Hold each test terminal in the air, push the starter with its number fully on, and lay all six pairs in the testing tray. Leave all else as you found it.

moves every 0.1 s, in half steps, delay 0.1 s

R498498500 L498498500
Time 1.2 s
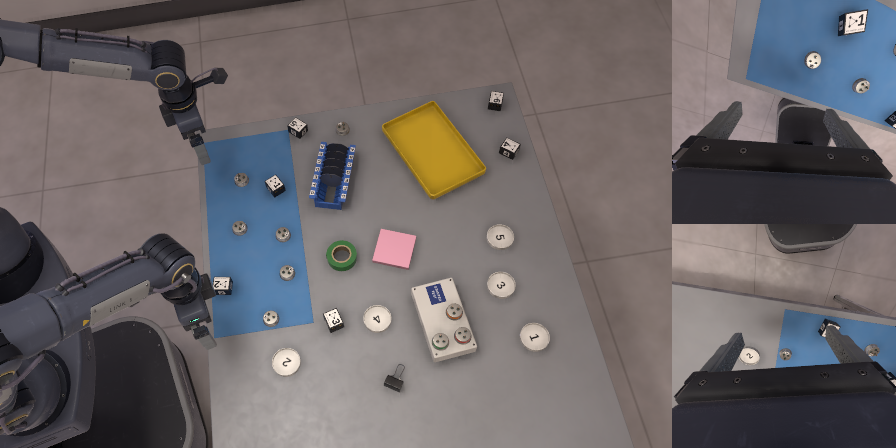C561 R417801371500600500463500593110e374700321 L407800470500600500537500407110e336709459

R498494498 L498494500
R498486498e502486502 L498484498e502488500
R498472500e502472502 L500470498e502472500
R498458500e502460502 L500458498e502460500
R498448500e498456498 L498448500e500456500
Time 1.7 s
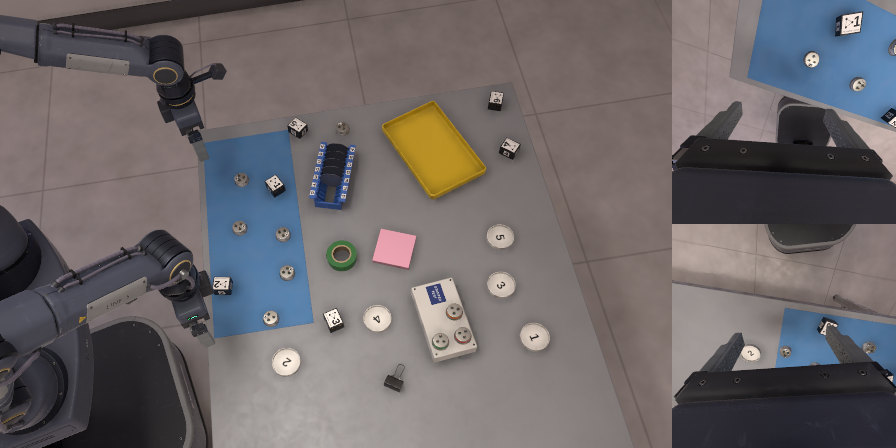C561 R417797371500600500463500593110e374698321 L407796470500600500537500407110e336706459

R498444498e498456498 L498444500e498454500
R498450498e500456500 L498450500e500456500
R500456498e502458502 L498456498e502458500
R500458500e502458502 L498458498e502460500
R498458500e502460502 L498458498e502460500
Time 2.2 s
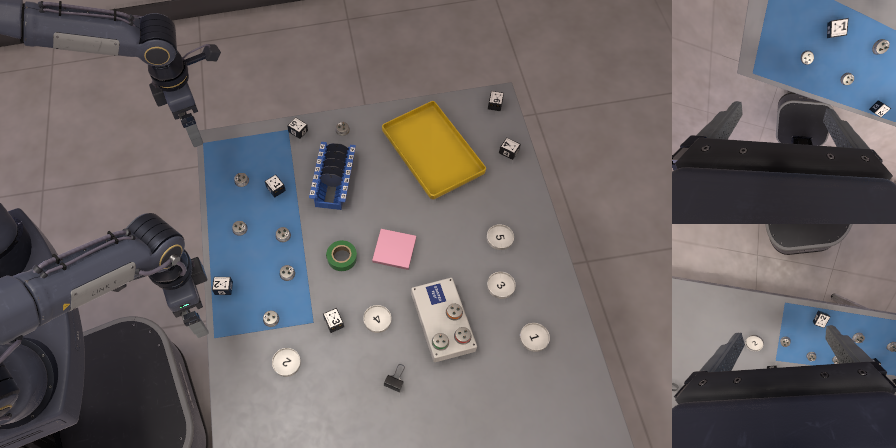C561 R418784371500600500463500593110e373686320 L407783470500600500537500407110e336694458

R498458500e502460502 L498458500e502460500
R498460498e502460502 L498458500e502460500
R498458498e502460502 L498458500e502460502
R498458498e502458502 L498458498e502460502
R498458500e502458502 L498458498e502460500
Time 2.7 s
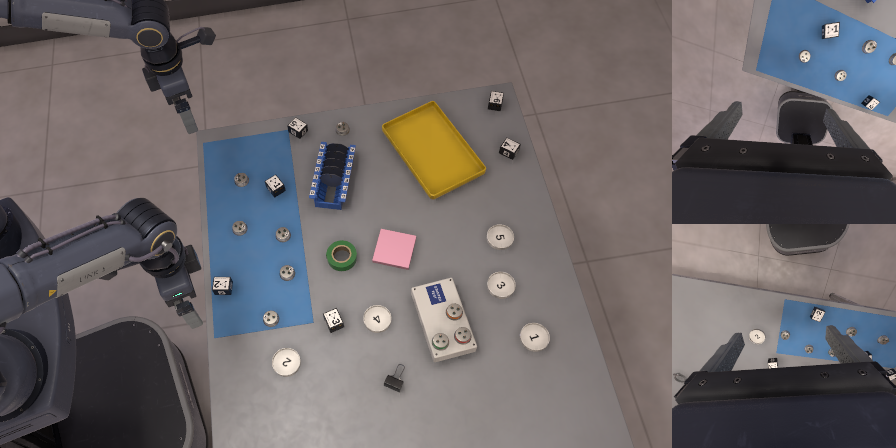C561 R417773371500600500463500593110e373675320 L407772470500600500537500407110e336683458

R498462500e504460502 L498462498e504460500
R498470500e508460503 L498468500e506462502
R498482498e506474504 L498482500e506476502
hold
hold
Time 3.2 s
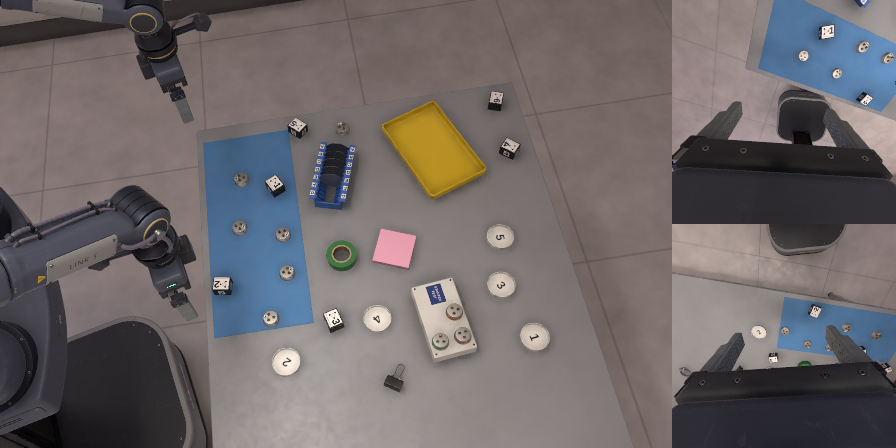C561 R418766371500600500463500593110e374665321 L407765470500600500537500407110e336673459

hold
hold
hold
B502496496
B507486487
B513472476
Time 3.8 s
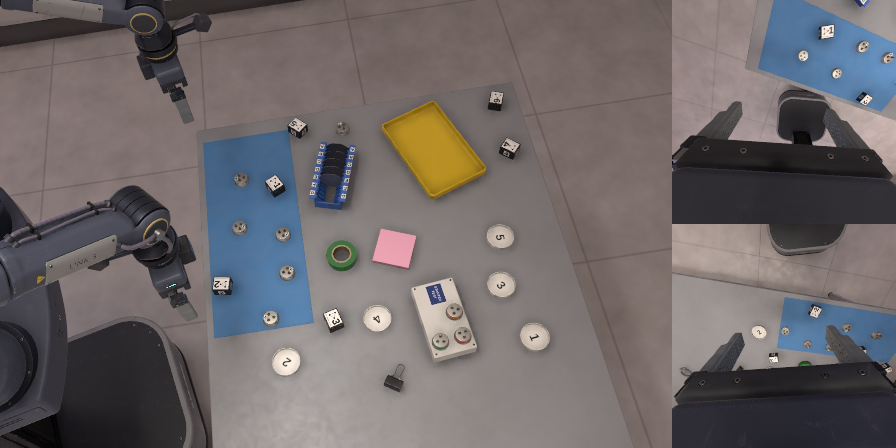C561 R417766371500600500463500593110e374665320 L407765470500600500537500407110e337673458

B519460465
B522451457
R500500496 B524446453
B524445452
B523450456
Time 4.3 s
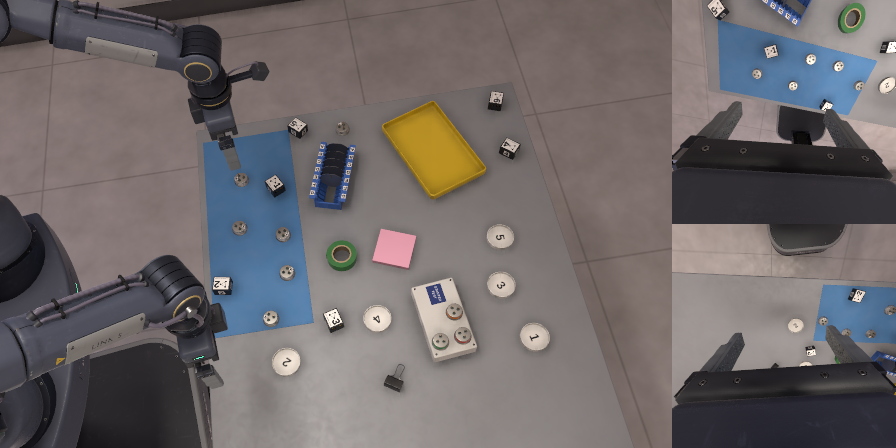C561 R432766343500600500474500597110e384665295 L432765443500600500526500403110e365673436

B519458462
B515468471
B508483484
hold
hold
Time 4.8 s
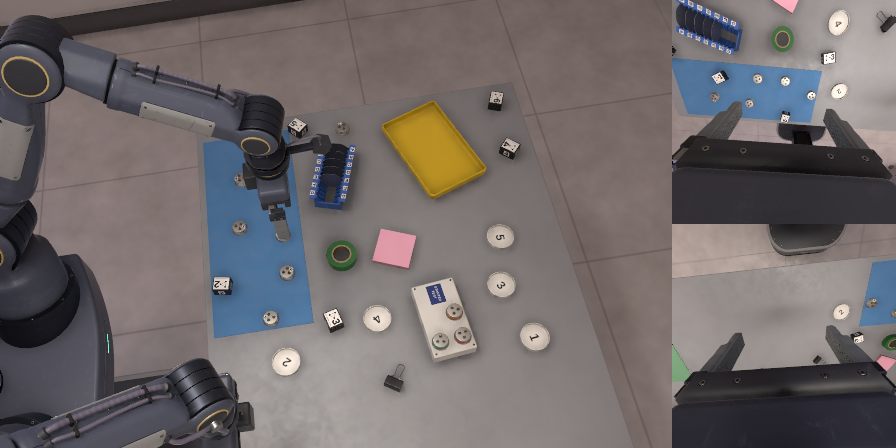C561 R444766309500600500487500599110e389665271 L458765407500600501513501401110e387673414

hold
hold
hold
hold
hold
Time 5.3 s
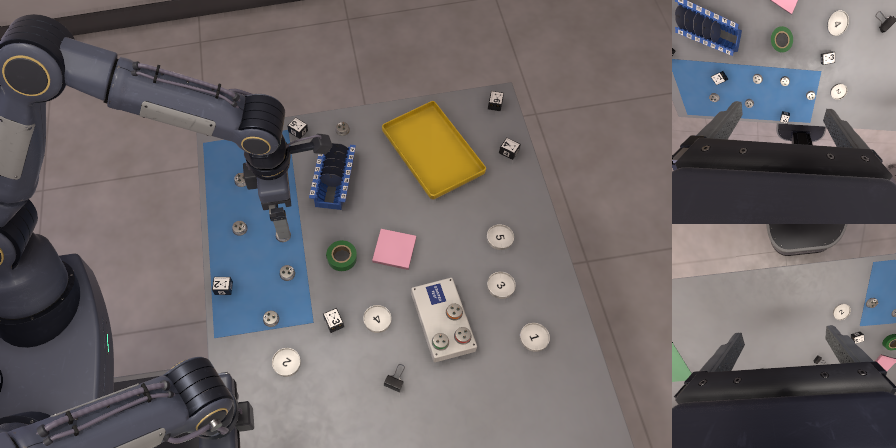C561 R444766309500600500488500599110e389665271 L458765407500600500512500401110e387673414

R499506508510512501460 L491524487500494500500
R501514518520524505460 L484554471500488500460
R501520520524530506460 L477578457500484500460
R503518522524528506500 L477586453500480500460
R501518522525528508500 L473592450500478500460
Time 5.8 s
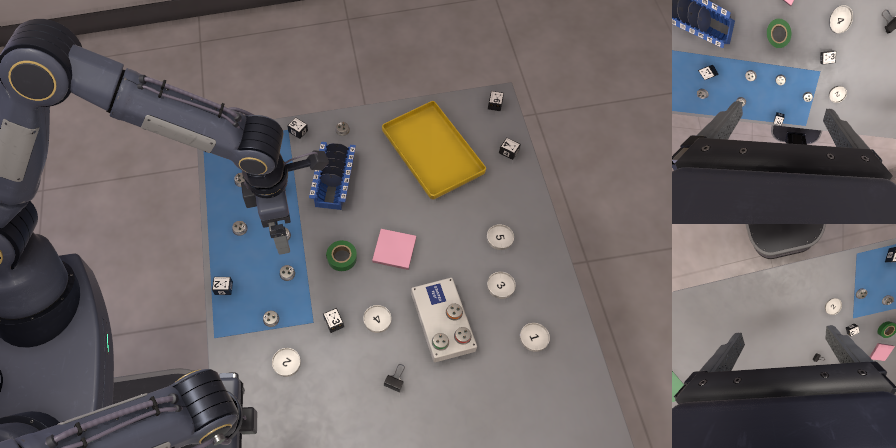C561 R444769312498599511501489599110e391666270 L456775402500600500519500402103e390674412

R501516522525530508460 L473592450500480498460
R501516522525530510465 L472592448500480498471
R501514522525528512500 L475592452500480500500
R501516520523526512500 L477590453500480500500
R501516520523526514500 L475588452500480498500
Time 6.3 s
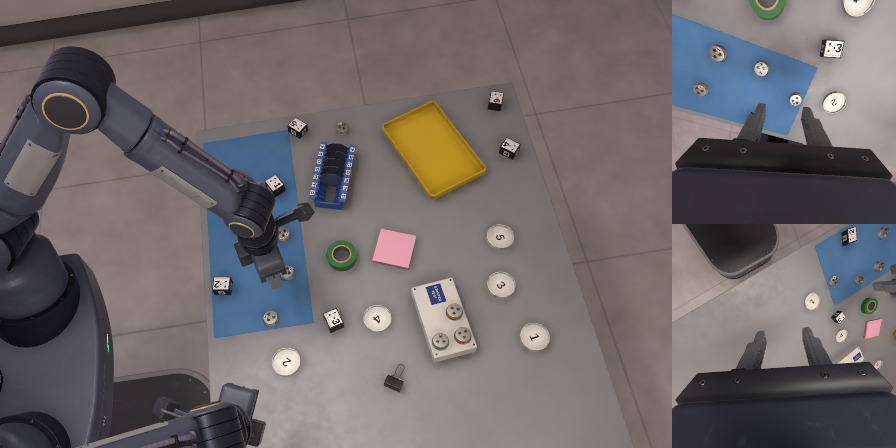C561 R445773317495594534529469591048e395669267 L449799389500600500538500407045e401681404

R501516522523526514500 L477572459500482498500
R501514522523526516500 L482554469500488500500
R501514522523526518500 L491530485498494500500
R501514522523524518500
R501514522523524520500 L498500500
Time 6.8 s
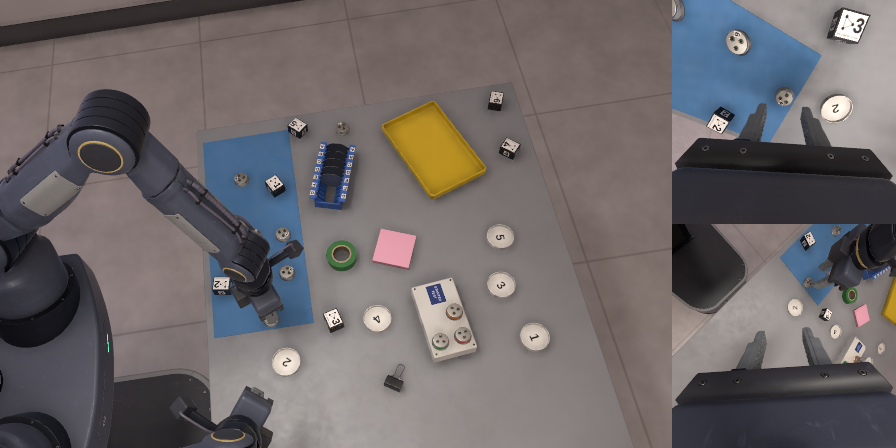C561 R446777322493585552552458575048e401674263 L445816380500600500549501413045e410689394

R501514520523522520500
R501514520524522522500
R501514520522520523500
R501514520522520525500
R501512522522520525500
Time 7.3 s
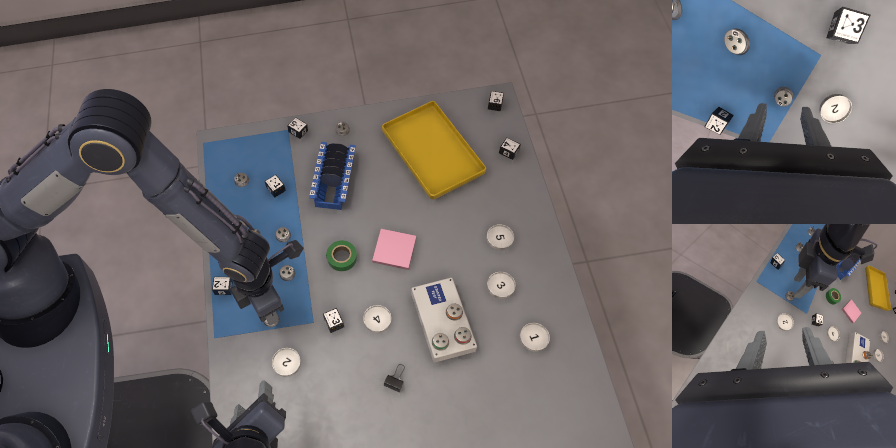C561 R447781328491571570573457553048e409683258 L445817380500600500550500413045e410689394

R501512520522518525500
R501512520522516527500
R501514518522516529500
R501512518522516529500
R501512518522514527500
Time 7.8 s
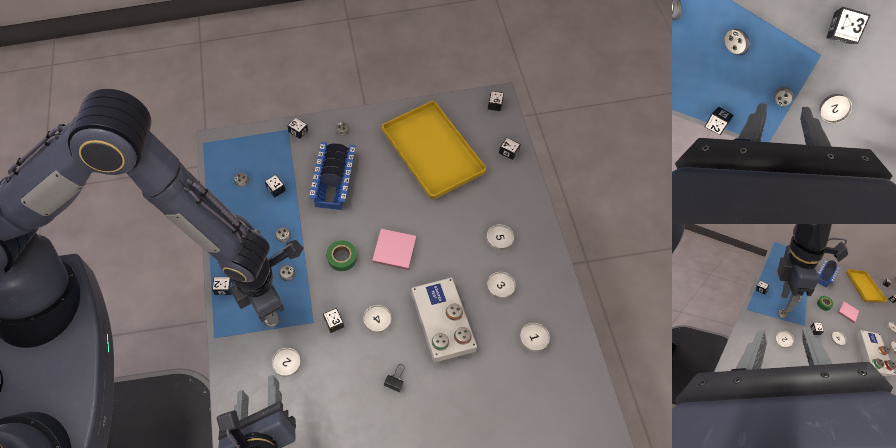C561 R448786333489551586591470530048e417694252 L445817380500600500550500413045e410689394

R501512520522512529500
R503512520520510529500
R503512518520510531500
R501512518522508531500
R501512518522508531500
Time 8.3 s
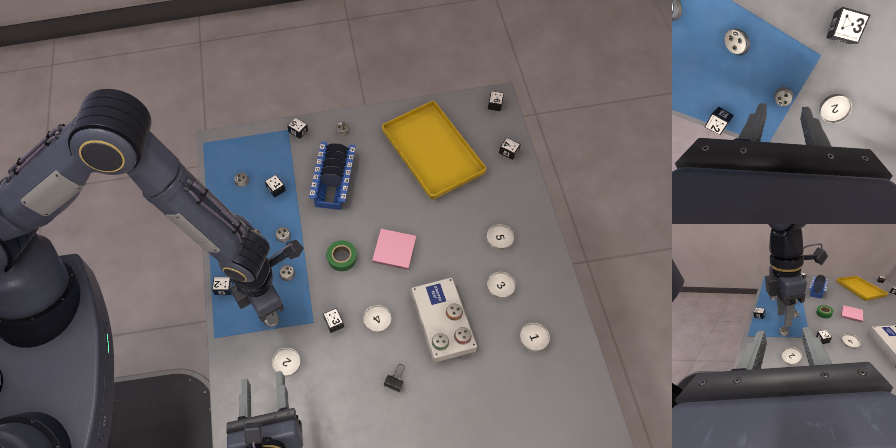C561 R450789338488530595598491515048e424708249 L445817380500600500550500413045e410689394

R503512518520506531500
R501512518520504533500
R501512516520504533500
R501510516520502531500
R501506510513502517500
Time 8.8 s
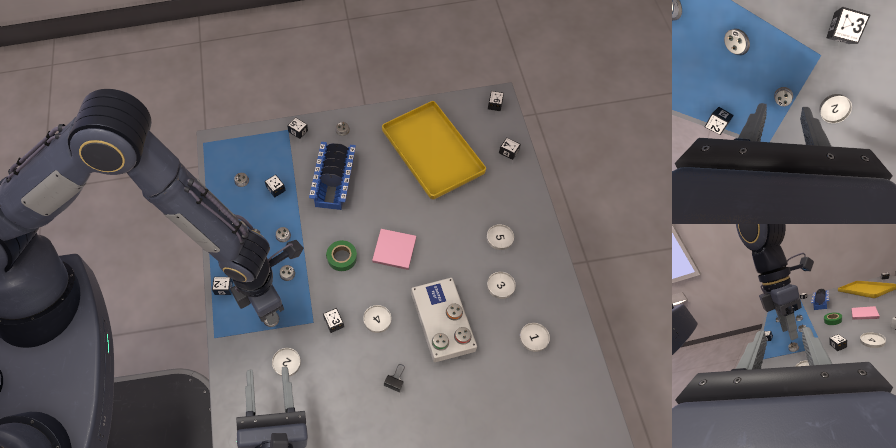C561 R451793343487507599598518511048e430724249 L445817380500600500550500413045e410689394

R500502504504500506500
hold
R496498500500500500500
hold
R498498500
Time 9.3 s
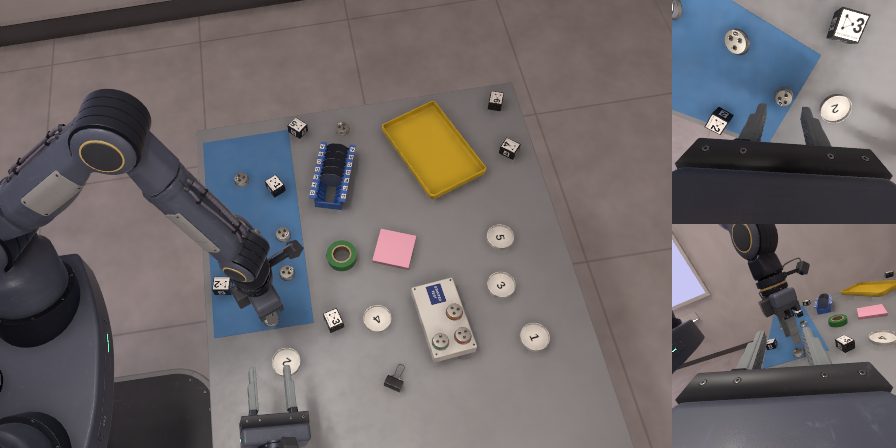C561 R451794344487500599596525512048e431730250 L445817380500600500550500413045e410689394

hold
hold
L496498500
R496498502
hold
hold
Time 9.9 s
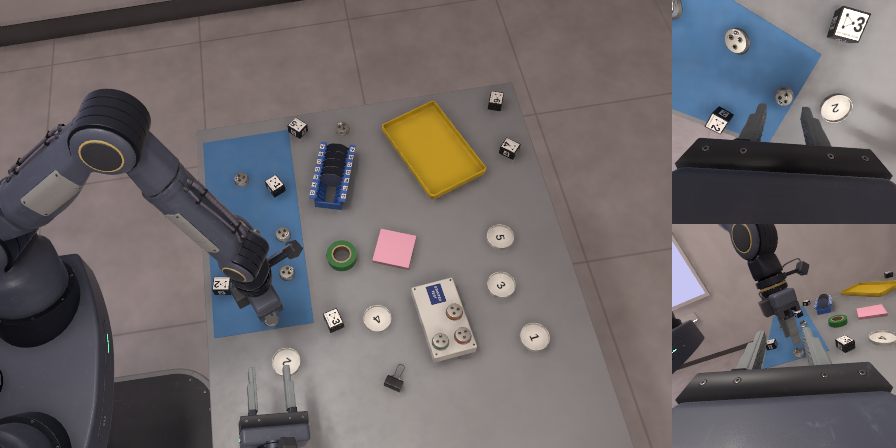C561 R451794344488500599596525512048e431729249 L444817380500600500550500413045e410689394

hold
L498520502
L498544502
L498554502
L500546502
L500532502
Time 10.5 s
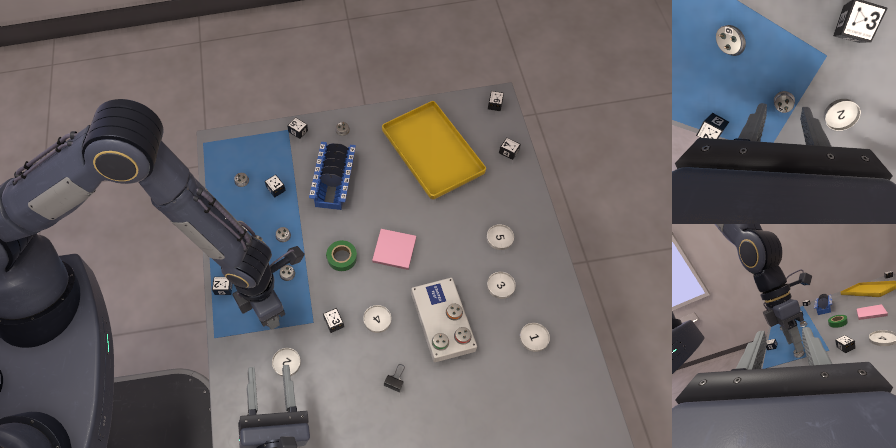C561 R451794344488500599596525512048e431729249 L444824380500600500550500413045e414694393

L498520502
L500508500
hold
hold
L498498500502498500473
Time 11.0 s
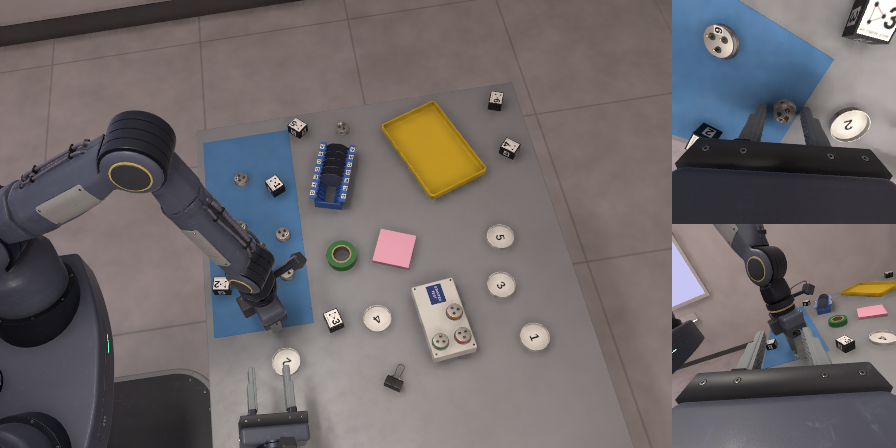C561 R451794344488500599596525512048e431729249 L445829380500600500550500413045e417698392

hold
L498498500500500500500
hold
hold
hold
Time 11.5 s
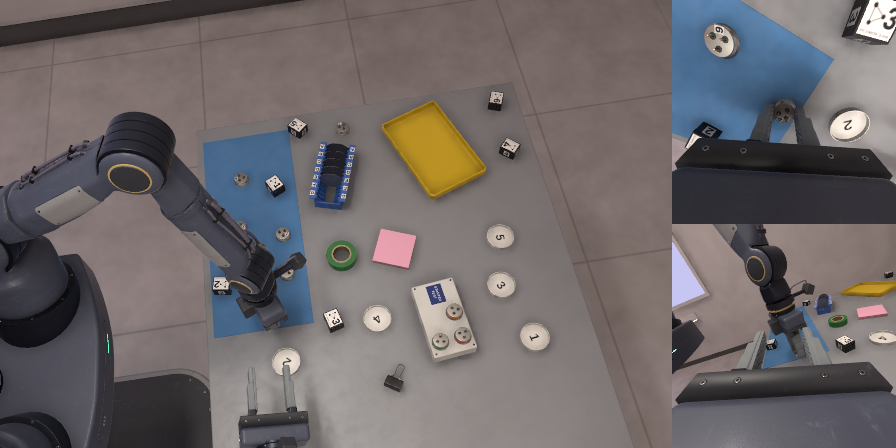C561 R451794344488500599596525512048e431729249 L445829380500600500550500413027e417698391

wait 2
L498468500500502500500
L498432500500506500500
L498406498500514500500
L498394496500520500500
L501392482500522500500
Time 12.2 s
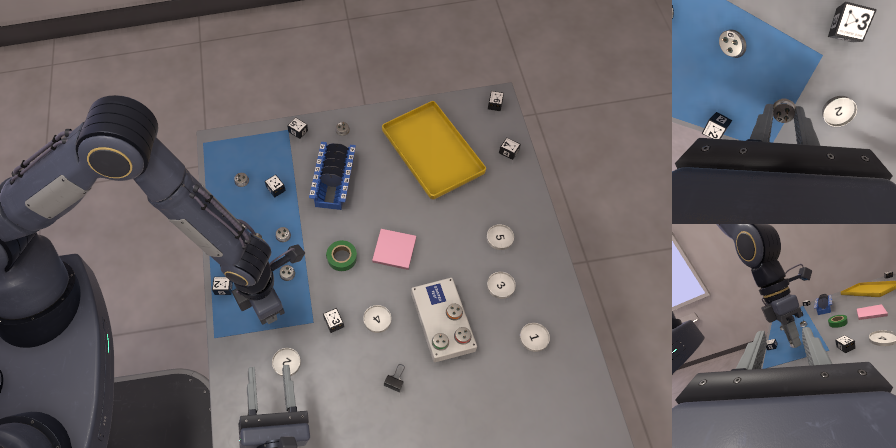C561 R451794344488500599596525512048e431729249 L445817380500600500546500411027e411689393

L504396466500522500500
L510412441500524500500e466468496
L515434419500522500500
L517454403500522500500
L517472395500522500500
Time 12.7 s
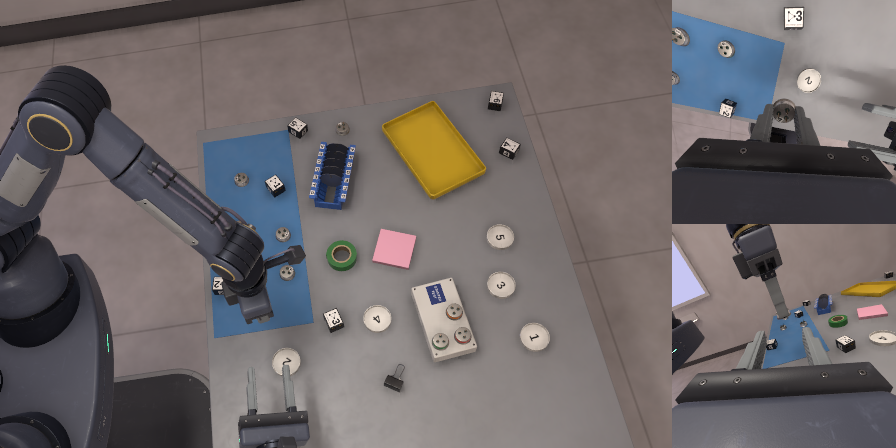C561 R451794344488500599596525512048e431729249 L446795371500600500528500404027e399677394

L515490399500518500500
L514504405500512500500
L509508425
L505508450498502500500
L500504476
